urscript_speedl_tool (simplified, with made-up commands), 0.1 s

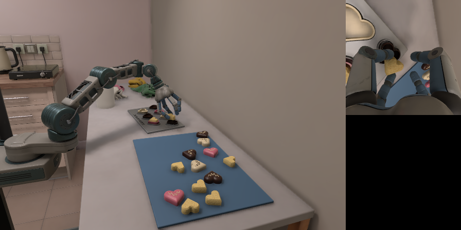R 10 433 1180, 48 86 -14, 40 -36 -84, 61, tips 0 -43 157, 35 0 156, 0 37 156, -41 0 157. Base. Camera 517, 0 35 94, 100 -1 0

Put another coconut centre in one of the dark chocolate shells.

speedl(in_tool([0.024, -0.018, 0.013, 0.00, 0.00, 0.00]), a=5)
rq_move(164)
set_thumb([0.000, 0.000, 0.000])
set_index([0.000, 0.000, 0.000])
set_middle([0.000, 0.000, 0.000])
set_ring([0.000, 0.000, 0.000])
set_base([0.000, 0.000, 0.00])
